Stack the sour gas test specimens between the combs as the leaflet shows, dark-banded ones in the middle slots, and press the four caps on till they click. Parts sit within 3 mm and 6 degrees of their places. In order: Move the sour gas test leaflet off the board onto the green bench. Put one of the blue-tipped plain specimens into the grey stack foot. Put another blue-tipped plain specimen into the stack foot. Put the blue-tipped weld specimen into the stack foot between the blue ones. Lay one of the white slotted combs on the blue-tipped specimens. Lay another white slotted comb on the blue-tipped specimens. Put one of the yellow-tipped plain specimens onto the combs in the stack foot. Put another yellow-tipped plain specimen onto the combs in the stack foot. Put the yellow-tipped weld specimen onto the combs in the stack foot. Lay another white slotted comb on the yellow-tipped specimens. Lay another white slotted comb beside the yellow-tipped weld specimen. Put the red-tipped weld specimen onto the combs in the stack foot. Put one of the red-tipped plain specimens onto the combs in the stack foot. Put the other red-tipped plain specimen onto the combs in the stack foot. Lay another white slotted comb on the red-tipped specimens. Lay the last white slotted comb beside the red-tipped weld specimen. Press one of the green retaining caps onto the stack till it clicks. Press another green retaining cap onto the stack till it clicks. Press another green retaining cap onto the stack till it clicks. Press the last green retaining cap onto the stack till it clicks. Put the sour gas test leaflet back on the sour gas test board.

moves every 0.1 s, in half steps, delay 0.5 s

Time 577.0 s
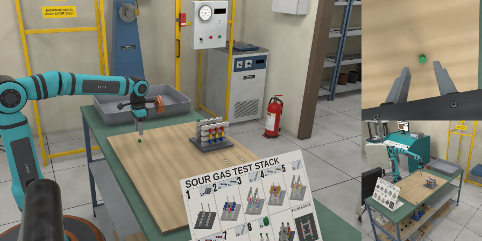C524 R450678618500600500458500591041

R497524499
hold
hold
R497500499
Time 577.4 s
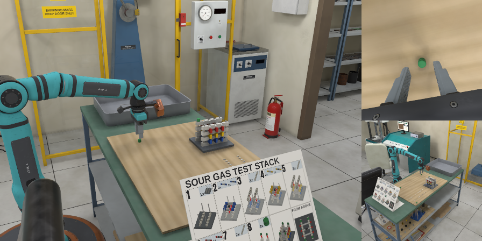C524 R450683618500600500458500591041

R497500499500500500460
hold
R497498499
hold
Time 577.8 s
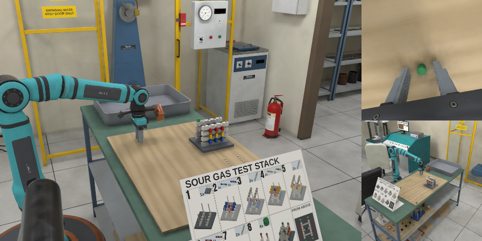C524 R449689618500600500458500591041

R497486499
R499464498
R507440497
R522422494
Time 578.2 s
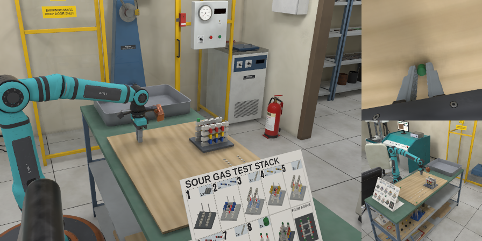C524 R449689618500600500458500591016

R546418489
R575424485
R600434477
R618438473
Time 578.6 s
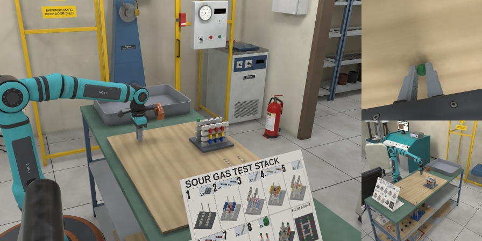C524 R449686618500600500458500591015

R628440471
R632440471
R632442471
R632444471
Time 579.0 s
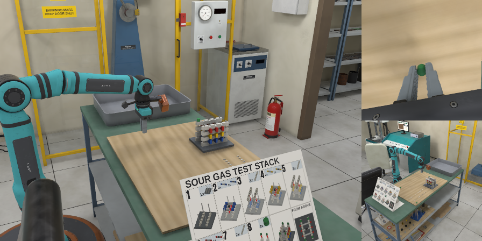C524 R457675617500600501458499591015

R634448470
R636454469
R638462468
R639470467
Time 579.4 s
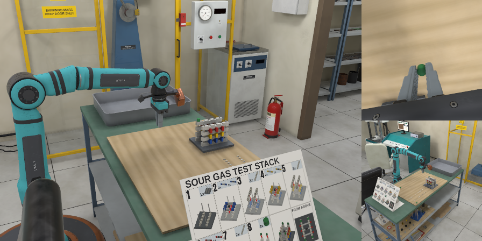C524 R477665613499600501458499591015

R636478469
R628486471
R604496477
R572506484
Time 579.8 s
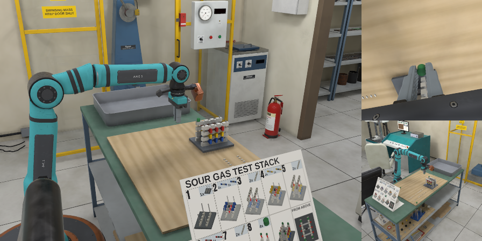C524 R499658609500600501458499591015

R540510490
R517508494
hold
hold
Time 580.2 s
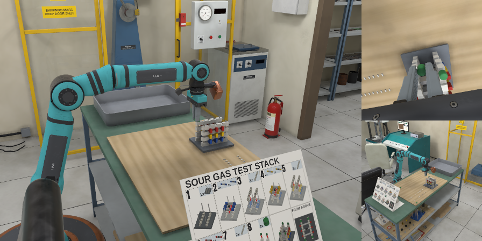C524 R520655604500600500458499591015

hold
hold
R497498499
R497500499
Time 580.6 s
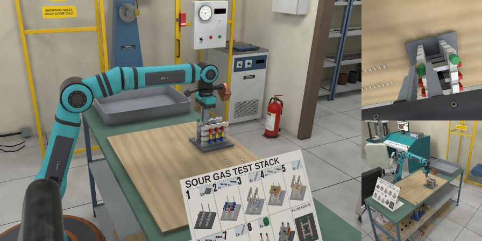C524 R527656603500600500458500591015

R497504499
R497508499
R497510499
R497510499
R497512499
R500512500
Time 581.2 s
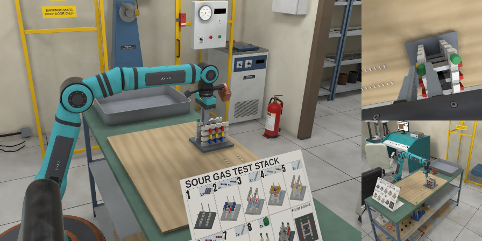C524 R528657603500600500458500591015

R500512500
R500512500
R500514500
hold
